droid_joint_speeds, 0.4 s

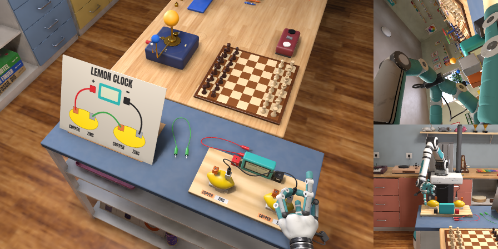R joints 22 40 111 -47 -70 -74, 747 -96 151, 93 36 1, -36 93 -10, 8, tips 0 -12 131, 96 -31 143, 6 11 132, -7 10 132, -90 -29 145. Torso joints 549. Base. Camera 237 17 1008, 55 26 -79, 42 -91 0

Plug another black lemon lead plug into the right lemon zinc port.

[0.00, 0.04, -0.02, 0.01, -0.01, -0.01, 1.00, 0.000, 0.000, 0.000, 0.000, 0.000, 0.000, 0.000, 0.000, 0.000, 0.000, 0.000, 0.000, 0.000, 0.000, 0.000, 0.000, 0.000, 0.000, 0.000]
